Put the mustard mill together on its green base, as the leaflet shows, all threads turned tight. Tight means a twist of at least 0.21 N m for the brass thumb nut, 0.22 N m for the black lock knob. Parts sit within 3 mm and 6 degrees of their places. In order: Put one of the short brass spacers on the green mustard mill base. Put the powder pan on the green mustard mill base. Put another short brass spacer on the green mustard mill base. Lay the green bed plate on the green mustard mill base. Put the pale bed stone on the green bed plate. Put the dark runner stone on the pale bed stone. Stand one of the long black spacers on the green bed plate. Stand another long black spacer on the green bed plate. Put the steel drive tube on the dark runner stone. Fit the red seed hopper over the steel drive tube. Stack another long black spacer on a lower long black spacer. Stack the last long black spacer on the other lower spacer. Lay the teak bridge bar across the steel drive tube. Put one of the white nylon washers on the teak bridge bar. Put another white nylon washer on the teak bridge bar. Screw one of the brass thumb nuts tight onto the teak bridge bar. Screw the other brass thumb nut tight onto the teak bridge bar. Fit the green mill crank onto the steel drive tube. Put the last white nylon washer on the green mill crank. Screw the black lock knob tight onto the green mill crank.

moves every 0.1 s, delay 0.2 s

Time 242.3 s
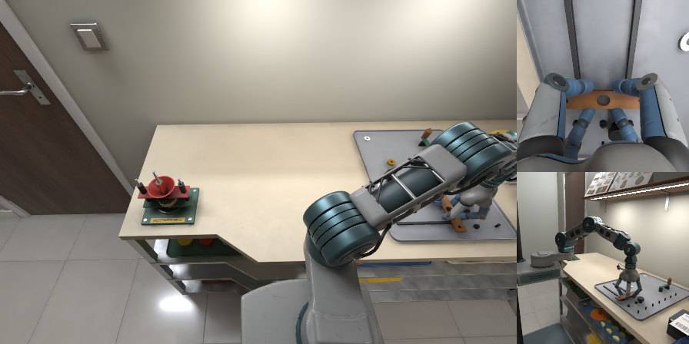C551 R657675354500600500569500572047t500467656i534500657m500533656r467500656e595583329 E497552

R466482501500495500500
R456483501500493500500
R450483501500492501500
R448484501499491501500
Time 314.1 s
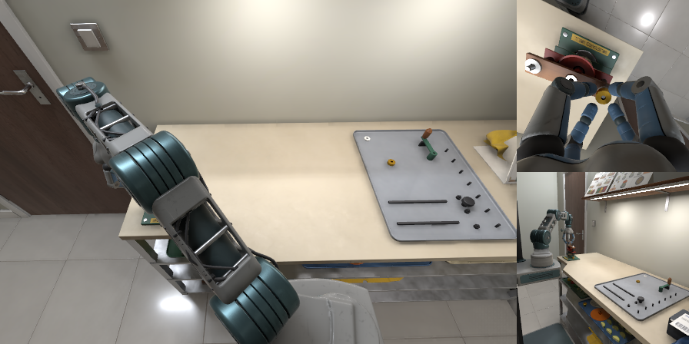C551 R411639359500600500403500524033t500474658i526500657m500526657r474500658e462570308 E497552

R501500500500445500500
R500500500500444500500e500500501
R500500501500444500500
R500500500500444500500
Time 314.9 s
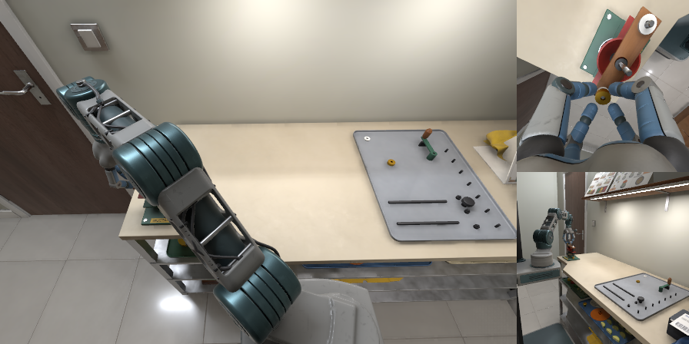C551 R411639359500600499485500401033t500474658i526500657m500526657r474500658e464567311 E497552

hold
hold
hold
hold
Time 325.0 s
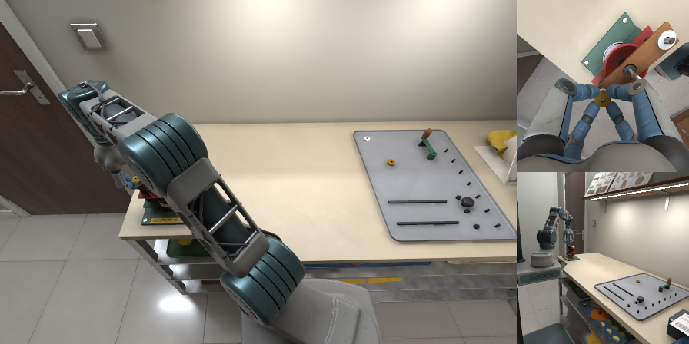C551 R411641359500600500492500400022t500480656i520500656m500521656r479500656e466566313 E497552

R500499500500556500500e495504494
R500499500500556500500
R500499500500556500500
R500499500500555500500
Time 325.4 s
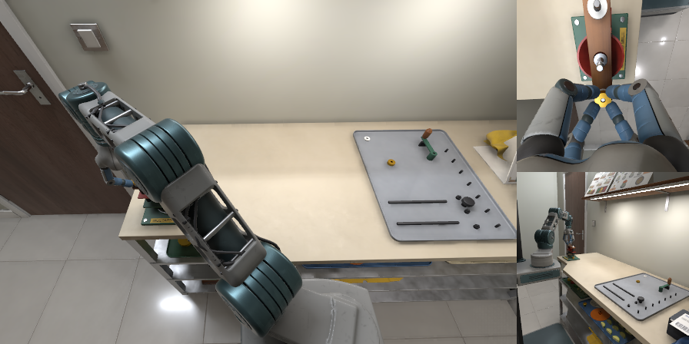C551 R411641359500600500420500439021t500480656i520500656m500520656r480500656e464567311 E497552

R500499500500555500500
R500499500500556500500
R500499501500556500500e497505496
R500499501500556500500
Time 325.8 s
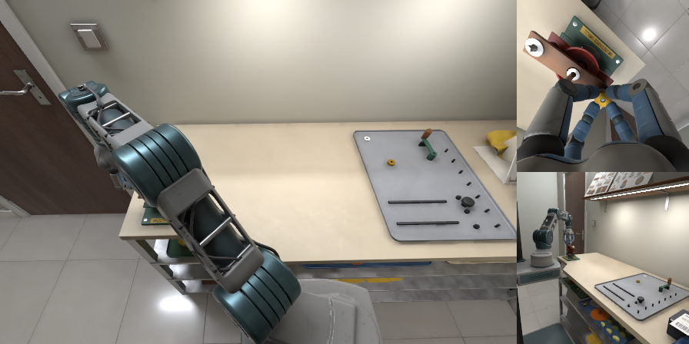C551 R411641359500600500402500518021t500480656i520500656m500520656r480500656e464568310 E497552

R500499500500556500500
R501499501500556500500
R500499500500556500500
R500499500500555500500e498507496
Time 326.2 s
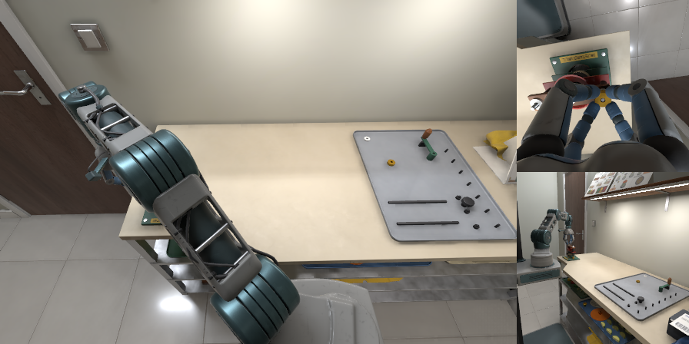C551 R411641359500600500447500585021t500480656i520500656m500520656r480500656e462570309 E497552

R501499500500555500500
R501499500501556500500
R501499500501556500500
R501499500500556500500
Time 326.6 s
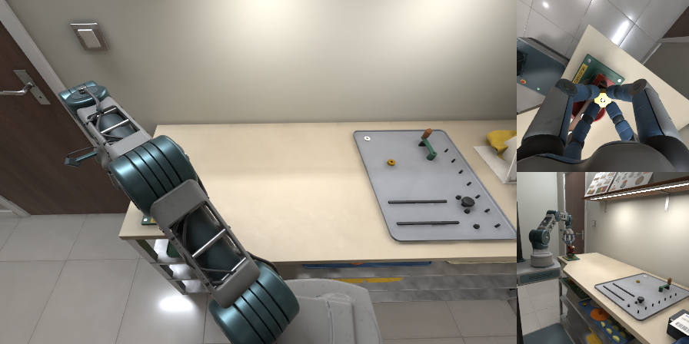C551 R411641359500600500527500596021t500480656i520500656m500520656r480500656e462572308 E497552

R501499500500556500500
R501499500500556500500
R501499500500556500500t500504498i492500496m500492496r508500496e499505498
R501499500500556500500i491500496r509500496
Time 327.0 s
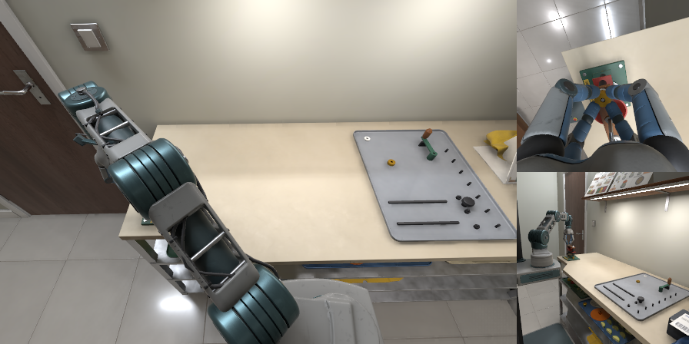C551 R411641359500600500589500545021t500480656i520500656m500520656r480500656e461573307 E497552

R500499500501554500500t500506497i490500495m500490495r510500495
R500500500501540500500t500508497i488500494m500488495r513500494
R500500500500525500500t500508496m500487494r514500493
R500500500500517500500
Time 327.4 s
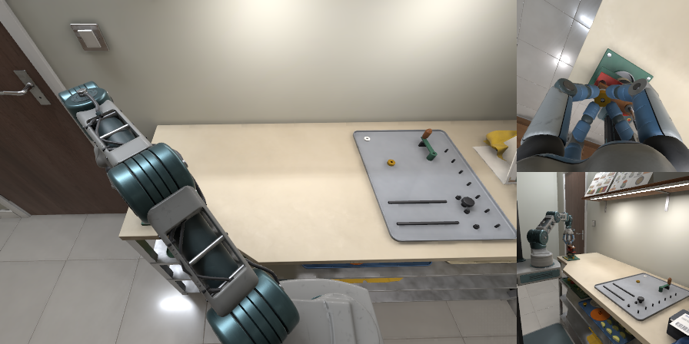C551 R411641359500600500595500469022t500479656i520500656m500520656r479500656e460574307 E497552

R500500500500515500500
R500499500500516500500
R500499500500516500500e498508498
R499499501501516500500e493527495
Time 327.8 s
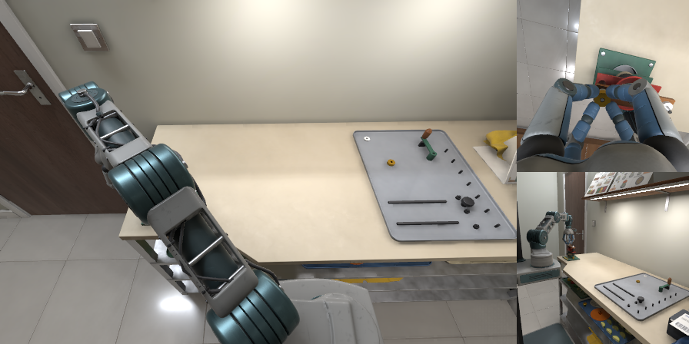C551 R411641359500600500584500446023t500479656i520500656m500520656r479500657e460575307 E497552

R499500500500512500500e491534495
R500500500500506501500
hold
hold
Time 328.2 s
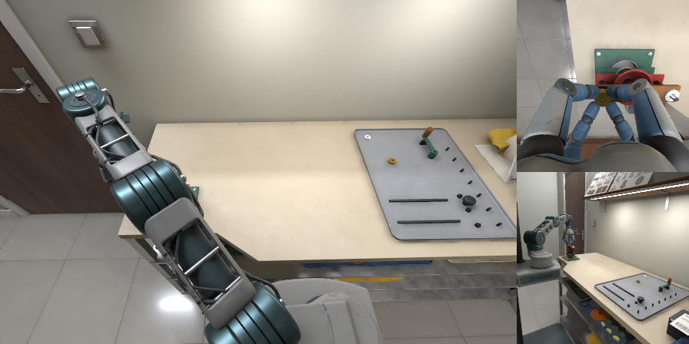C551 R411640359500600500572499431022t500480656i520500656m500521656r479500656e458583305 E497552

R500500500
hold
hold
hold
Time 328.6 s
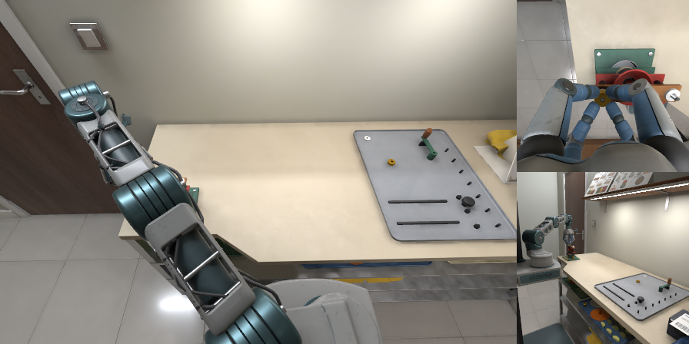C551 R411641359500600500572500431022t500480656i520500656m500520656r479500656e458585305 E497552

R500497500t500504499i494500497m500493497r507500497
R500494500500496500500t500499500i501500500m500499500r501500500e501490501
R500494500500477500500t500498500i502500500m500502500r498500500
R500496500500456500500e507474505
R500500500500446500500i502500500m500503500r497500500e506475504
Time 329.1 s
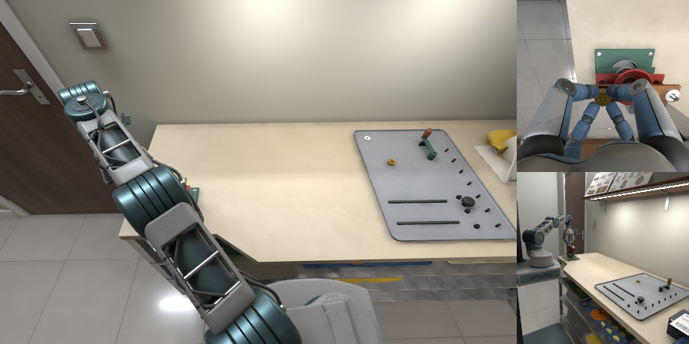C551 R411640359500600500574500432023t500479656i521500656m500521657r479500657e458584305 E497552

R500500500500445500500t500498501i503500501m500503501r497500501
R501499499500444500500t500497501i504500501m500503501r497500501
R501499500500444500500t500497501
R501500501500445500500m500502501e501498501
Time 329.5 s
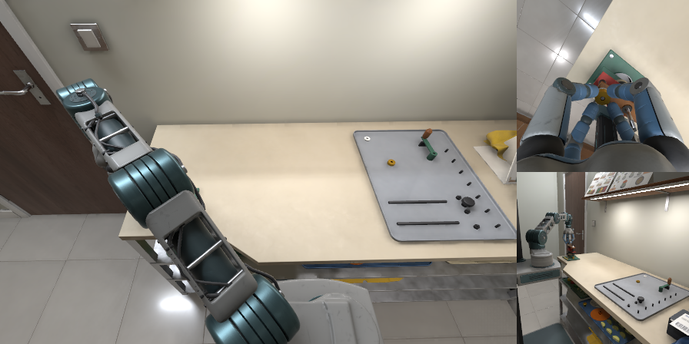C551 R411640359500600500600500498027t500477656i523500656m500523657r476500657e460576306 E497552

R500500501500445500500
R499500499499444500500m500501500r499500500
R500500500499444500500t500499500e502498502
R501500500500444500500
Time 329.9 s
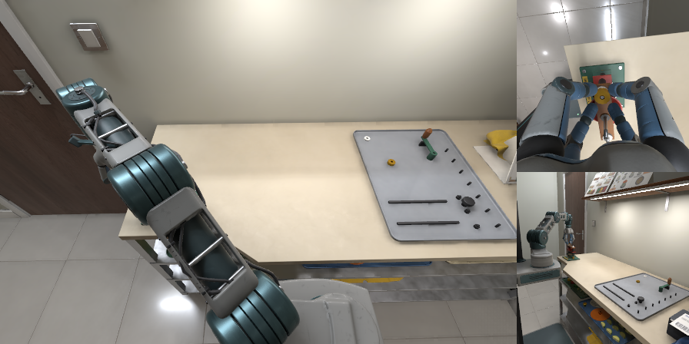C551 R411639359500600500568500573032t500474657i526500657m500526658r474500657e460574306 E497552

R500499499500448500500
R500499500500468500500
R501500501500489500500
hold
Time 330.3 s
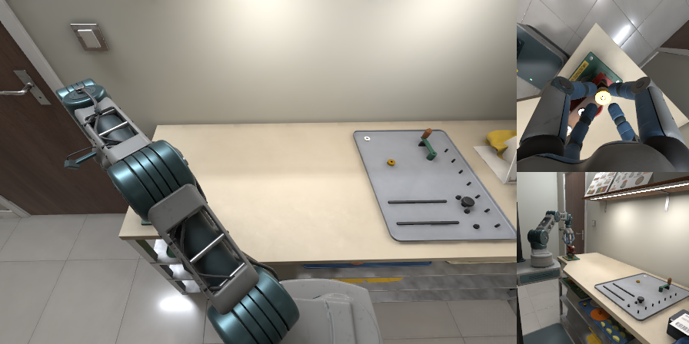C551 R411639359500600500493500600034t500474657i526500657m500526657r474500657e461573307 E497552

hold
R500503501t500504500i496500500m500495500r504500500
R500506501500504500500
R500505500500523500500t500504500i496500500m500495500r504500500
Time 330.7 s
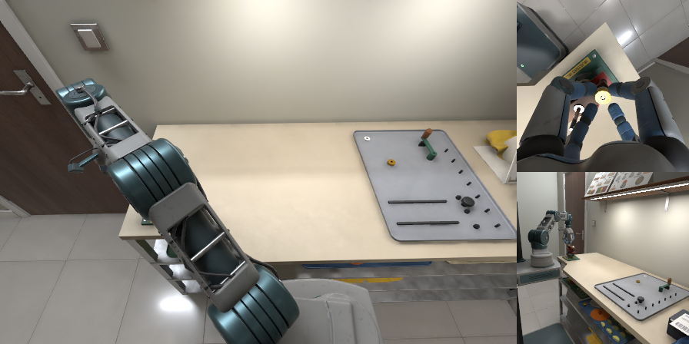C551 R411639359500600500484500599034t500474657i526500657m500526657r474500657e461572307 E497552

R500501499500544500500t500499500i499500500m500499500r501500500e498505498
R501500499500554500500t500503498i495500497m500494497r505500497
R501500500500556500500t500507496i489500494m500488494r511500494
R501500500500556500500t500509496i486500493m500485492r514500493
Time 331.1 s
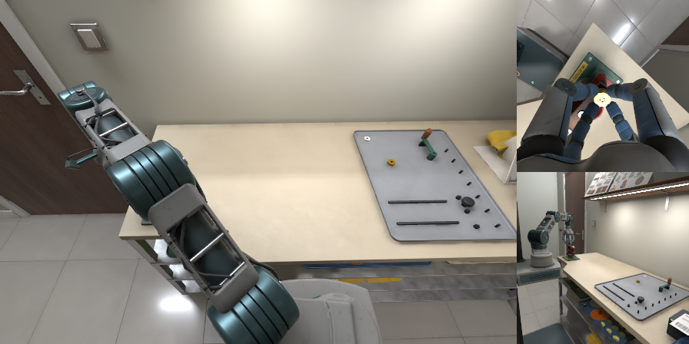C551 R410641359500600500517500599026t500477657i522500657m500522658r477500657e460574307 E497552

R501500500500556500500i487500494m500486493
R500499500500556500500m500488494e500505499
R500499500500556500500t500505498i490500496m500490496r509500496
R500499500501556500500t500506498i489500495m500489495r511500495
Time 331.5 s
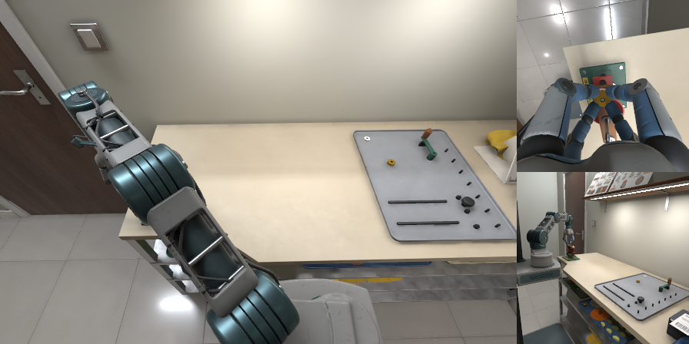C551 R411641359500600500584500554021t500479656i520500656m500519656r480500656e460575307 E497552

R500500500501554500500t500507497i487500494m500487494r513500494
R499501499500541500500i489500494
R500501500500527500500
R500501500500520500500
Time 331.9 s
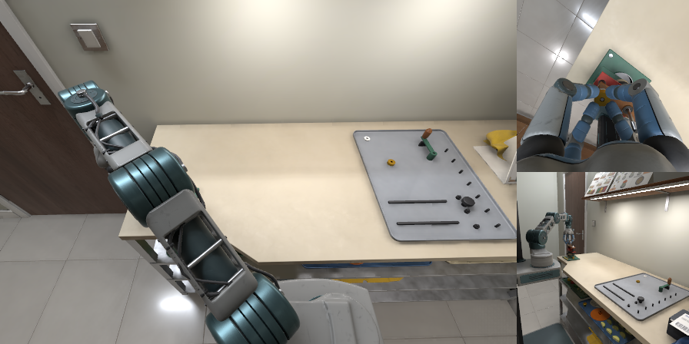C551 R411641359500600500597500476021t500479656i519500656m500520656r479500656e460576306 E497552

R500501500500519500500
R500501501500519500500e499508498
R500501501500519500500e493525496
R500501500500513500500e493526496
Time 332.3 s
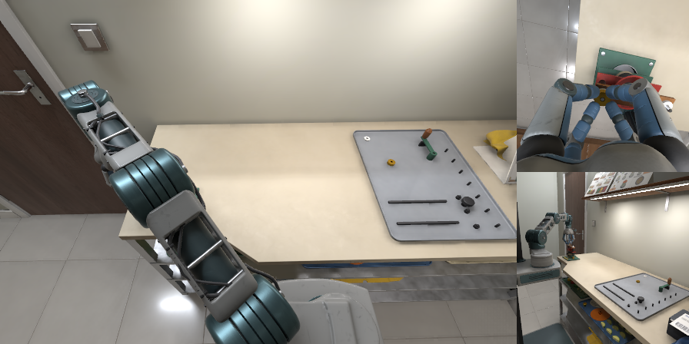C551 R411641359500600500583500445021t500479656i520500655m500520656r480500656e460577306 E497552

hold
Rt500504498i494500498m500492496r508500496
Rt500502499i499500500m500497498r504500498
Rm500497499r503500499
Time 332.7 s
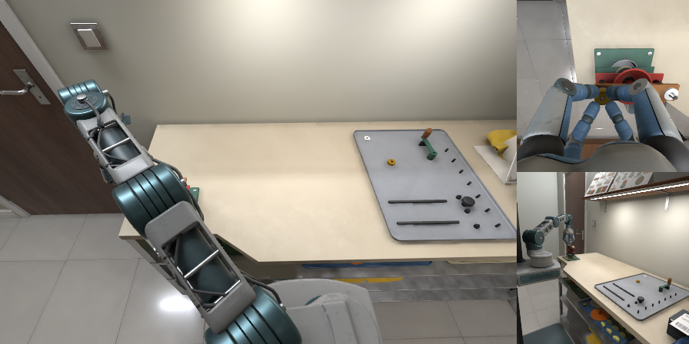C551 R411640359500600500572500431021t500479656i519500655m500519656r480500656e458584305 E497552

R499500501t500501500i499500500m500499500r502500500
R500498501500498500500t500499500i500500499m500501500r499500500
R500498501500479500500t500498500i501500499m500501500r498500500
R500498500500457500500e507478503
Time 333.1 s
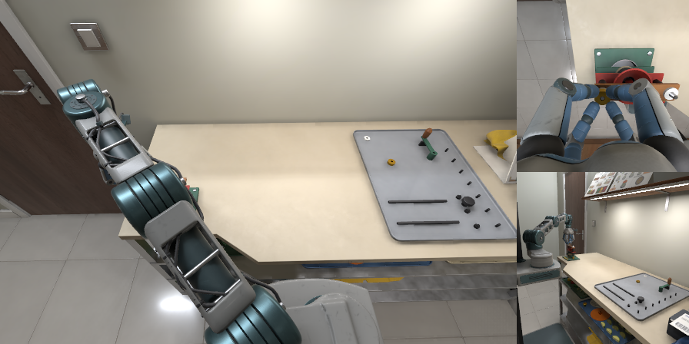C551 R411640359500600500572500431023t500478656i520500656m500520657r479500656e458584305 E497552

R500499500500447500500t500499500e506473503
R500499500500445500500i502500501m500503500r498500500
R500500500500444500500t500498501i503500502m500504501r498500501
R501499500500444500500i504500502r497500501e501497500
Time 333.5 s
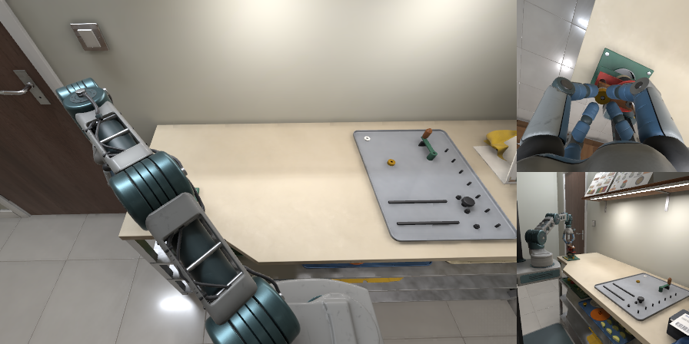C551 R411639359500600500597500476026t500477656i521500655m500521657r477500656e459577306 E497552

R501499501500444501500t500498501i504500502m500503501
R500500500500444501500m500502500
R500500500500445500500
R500500500500445499500t500499500e499499500
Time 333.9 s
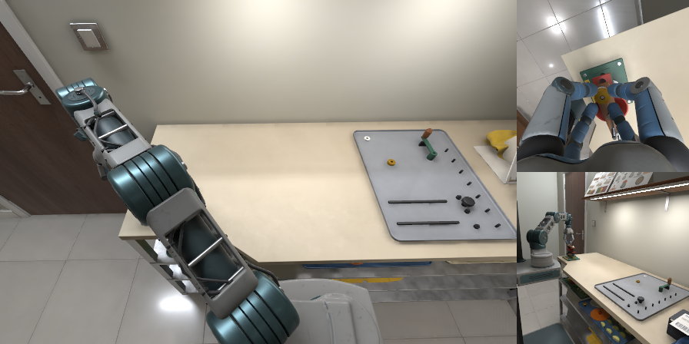C551 R411639359500600500583500556031t500475657i524500657m500525657r475500657e460575306 E497552

R500500500500444500500
R500500499499447500500
R501499500500466500500
R501500501500487500500
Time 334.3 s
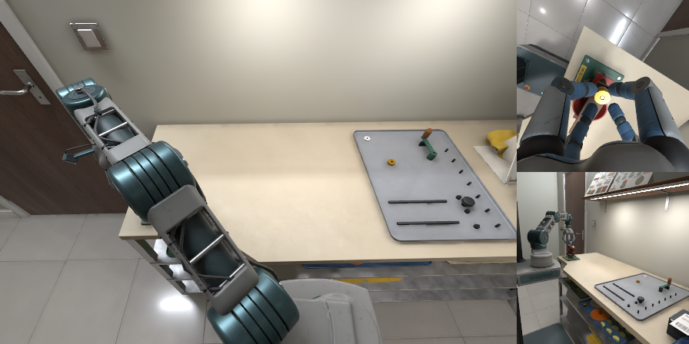C551 R411639359500600500515500599034t500474657i526500657m500526657r474500657e461573307 E497552

hold
R500500500
Rt500504500i496500500m500496500r504500500
R500502500i495500500m500495500r505500500
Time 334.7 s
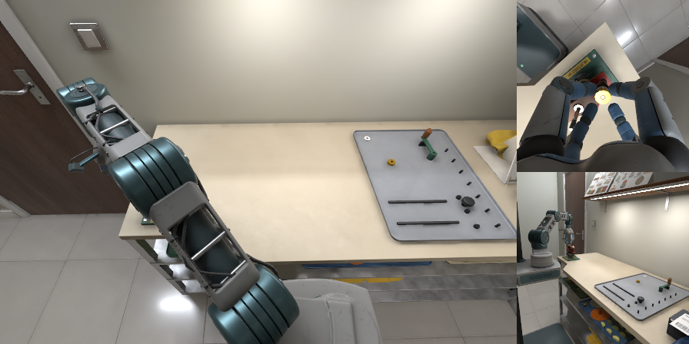C551 R411639359500600500483500599034t500474657i526500657m500526657r474500657e461572307 E497552

R500505500500502500500t500504500i495500500
R500505500500521500500t500504500i496500500m500495500r504500500
R500502500500543500500t500501500i497500499m500497499r503500499e498506497
R500501500500553500500t500507496i488500494m500489494r512500494
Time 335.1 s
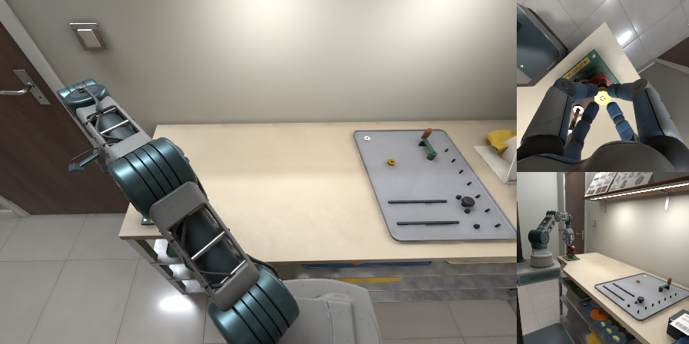C551 R411640359500600500485500599026t500477657i522500658m500522657r478500657e461572307 E497552

R501500500500555500500t500512493i480500489m500481489r521500489
R501500500500556500500t500513493i479500488m500479488r522500487
R501499500500557500500t500511495i482500490m500483491r519500490e498506499
R500499500500557500500t500512495i480500489m500481490r521500489
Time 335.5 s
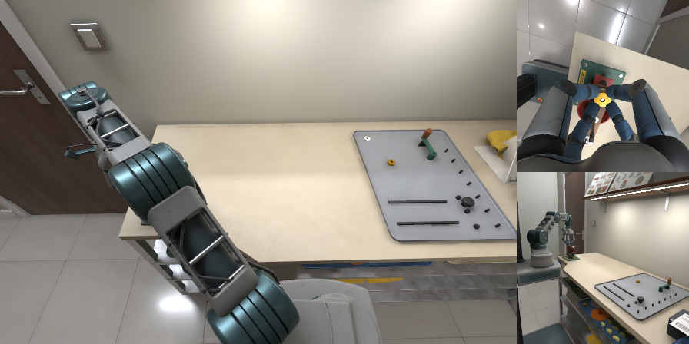C551 R411641359500600500553500585021t500480656i520500657m500520656r480500657e461574307 E497552

R500499500500557500500
R500499500500557500500t500512494m500480489
R500499500500556500500e500504499
R500500499501543500500m500481490r523500487
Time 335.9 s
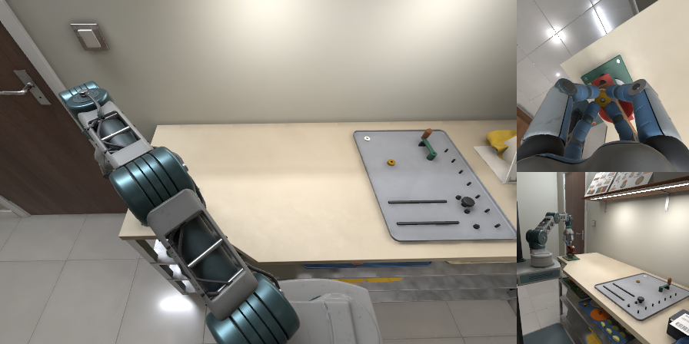C551 R411641359500600500598500519022t500479656i520500657m500520656r479500657e460576306 E497552

R500500500501528500500
R500500500500521500500
R500500500500520500500
R500501500500520500500
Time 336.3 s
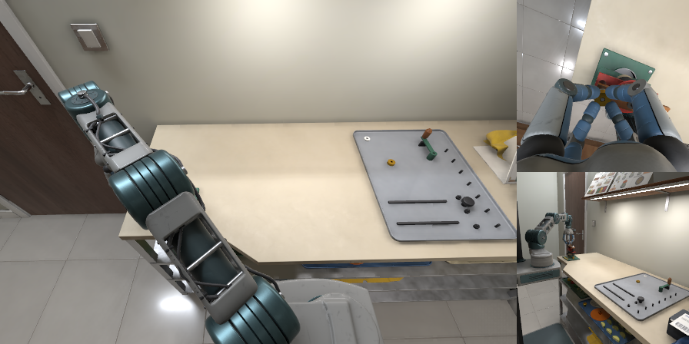C551 R411641359500600500591500458020t500480656i519500656m500519656r480500657e460577306 E497552

R500501501500519500500e494521498
R500501500500514500500
Re497517498
Rt500507497i487500493m500486492r517500491
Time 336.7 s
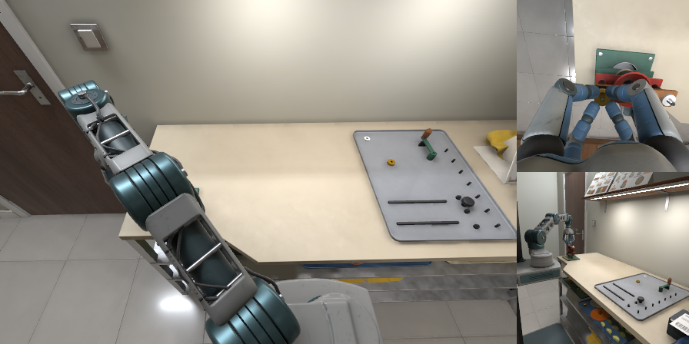C551 R411640359500600500576500436021t500480656i519500656m500520656r478500657e458581305 E497552

hold
Ri488500494m500490494r512500494
R500504501t500503499i492500496m500493496r508500496
R500501501t500496501i501500500m500502500r499500500
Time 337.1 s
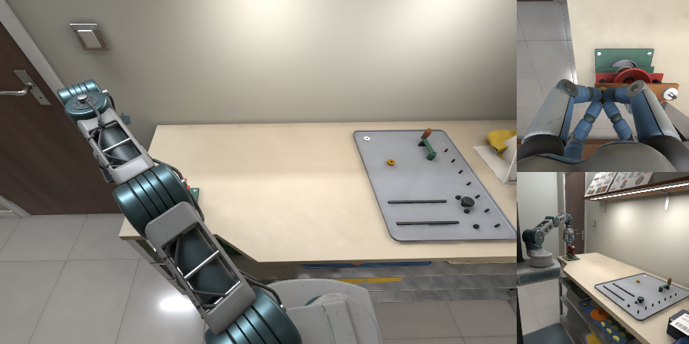C551 R411640359500600500572501431010t500485654i514500654m500513653r486500654e458584305 E497552

R500500501500484499500t500490503i510500503m500511503r490500503
R499500501500461500500t500489504i513500504m500513504r488500504e506481503
R500500500500448500500t500492503i514500504m500512504r487500504e506476503
R500499500500444500500t500497501i507500502m500506502r491500502
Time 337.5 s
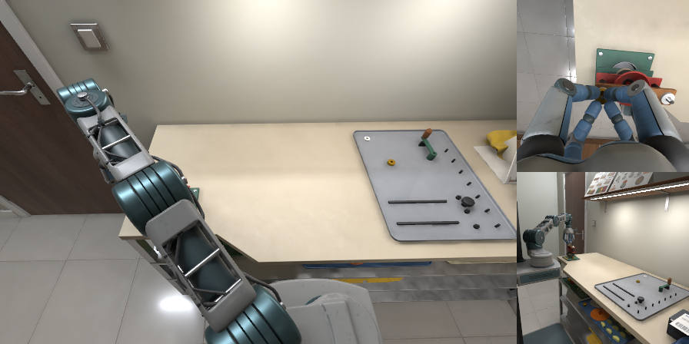C551 R411639359500600500583500444022t500478656i518500655m500519655r482500655e458583305 E497552

R500499500500444500500i502500500r497500500
R500500500500444500500i499500500m500501500r501500500
R501500500500444500500m500499500
R501499500500445500500m500499500e501496501
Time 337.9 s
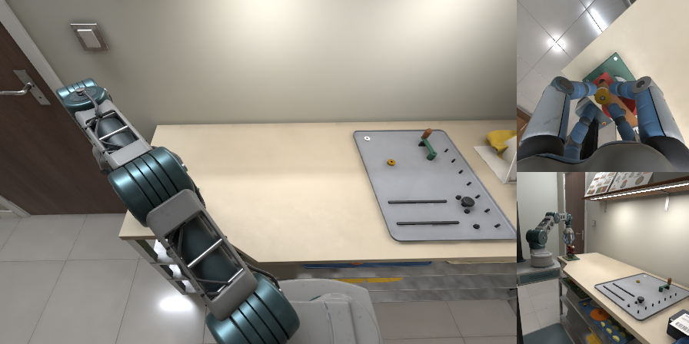C551 R411640359500600500597500523035t500473657i527500658m500527658r472500658e460576306 E497552

R500499500500445500500
R500500500500444500500e500499501
R500500500499444500500
R500500500499445500500
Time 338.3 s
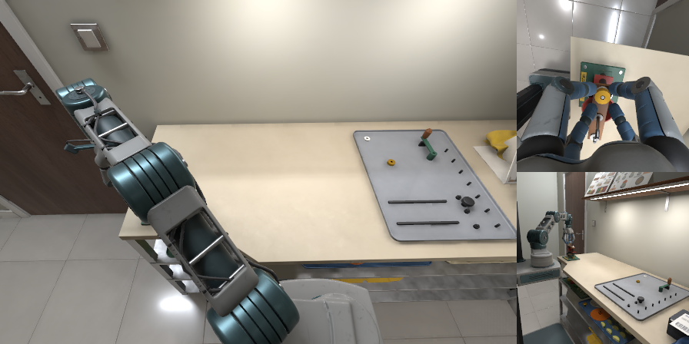C551 R411639359500600500548500588034t500473657i526500658m500526658r473500658e461574306 E497552

R501500500500461500500
hold
R500500499500497500500
hold
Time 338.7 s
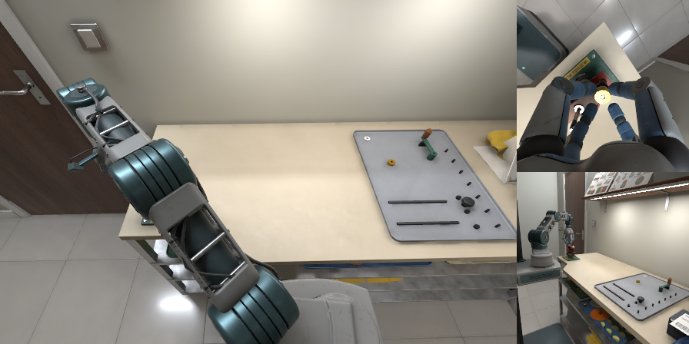C551 R411639359500600500484500599034t500473657i526500658m500526658r474500658e461573307 E497552

Rt500502500i497500500m500497500r503500500
R500502500t500505500i495500500m500495500r506500500
R500505500500501500500i495500500m500495500
R500505500500517500500t500505500i495500500m500495500r506500500
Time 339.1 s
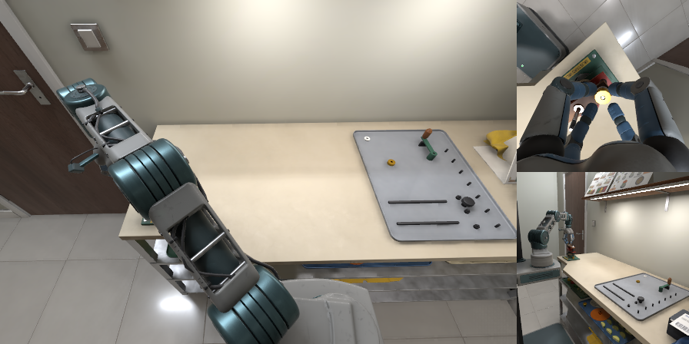C551 R411640359500600500484500599031t500474657i525500658m500525658r475500658e461573307 E497552

R500502500500539500500t500501500i498500499m500498499r502500499
R500500500500552500500t500508496i487500494m500487494r514500493e499505498
R501500500500555500500t500514492i477500487m500477487r524500486
R500499500500556500500t500518490i472500483m500472483r529500482
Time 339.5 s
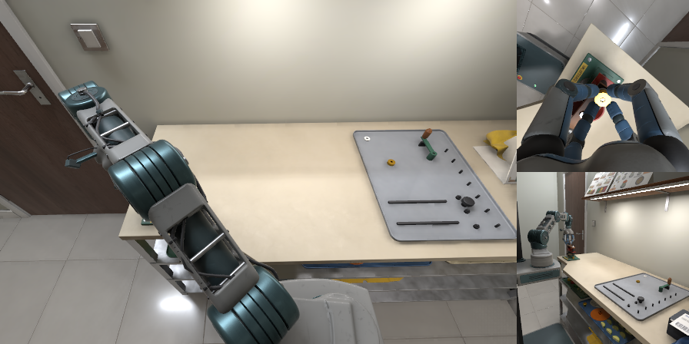C551 R411641359500600500521500598024t500478658i521500658m500521658r479500658e461573307 E497552

R500499500500556500500r528500483e499506498
R500499500501557500500
R500499500501558500500
R500499500500557500500m500474484
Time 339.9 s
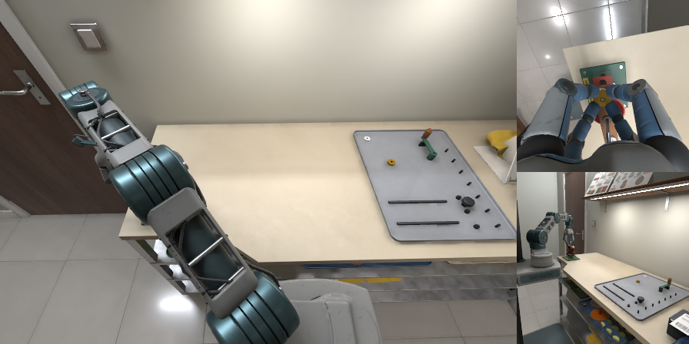C551 R411641359500600500586500551021t500479656i520500657m500519657r480500657e460575307 E497552

R500499500500556500500
R500500500500546500500
R501500501500532500500t500516492r527500484
R501500500500522500500t500510495i479500489m500479489r520500489
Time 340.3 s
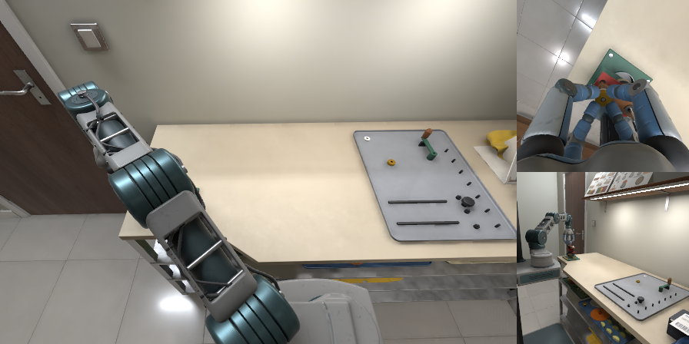C551 R411641359500600500596500474021t500481656i520500657m500520657r481500657e460577306 E497552

R501500500500519500500t500512494i477500487m500477487r523500487
R500500500500519500500t500514493i474500485m500474485r526500485
R500500501500519500500t500516492i473500484m500473484r527500484e495518498
R500500501500515500500r527500483e492529495
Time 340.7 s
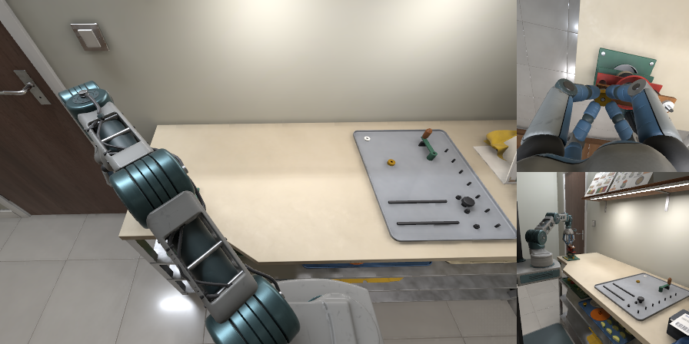C551 R411641359500600500583500444020t500480656i520500657m500519657r481500657e460577306 E497552

R501500500r528500483
R501501500500504500500
hold
hold
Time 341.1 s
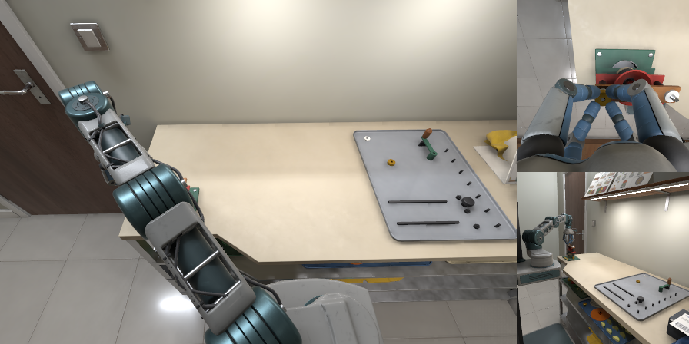C551 R411641359500600500574500433020t500480656i520500657m500520657r480500657e458585305 E497552

Rt500508497i485500493m500485493r515500493
Rt500501500i501500500m500501500r500500501
Rt500498500i502500500m500502500r498500500
R500501500t500497500i503500500m500503500r497500500
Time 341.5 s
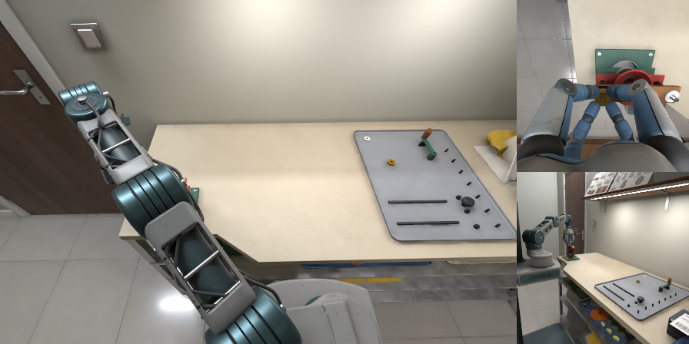C551 R411641359500600500574500432022t500480656i520500657m500520657r480500657e458584305 E497552

Rt500498499r498500499
R500500500
hold
Rt500501500
